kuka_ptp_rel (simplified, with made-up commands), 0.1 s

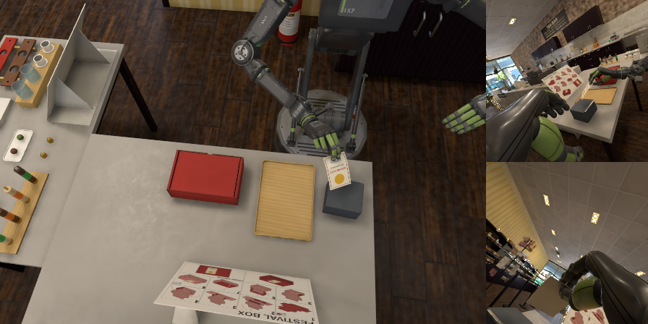R joints 34 35 -67 94 -92 -34 134, 568 -45 961, 81 45 -37, 31 21 93, 0, tips 15 42 123, 23 53 125, 6 53 124, -10 43 56, -22 42 51. L joints 4 63 9 105 115 -62 -36, 432 299 1043, 12 -51 -85, -65 60 -46, 67, tips 15 -6 124, 21 -88 126, 4 -88 125, -12 -88 122, -28 -90 109. Torso joints 459. Base. Camera 1122 -227 2011, -43 -10 -90, -14 99 -4

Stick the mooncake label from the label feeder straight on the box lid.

R: GRIP(0.3)
L: PTP_REL {A1 0.06, A2 0.00, A3 -0.06, A4 -0.01, A5 -0.01, A6 0.01, A7 0.01}
L: GRIP(67.6)
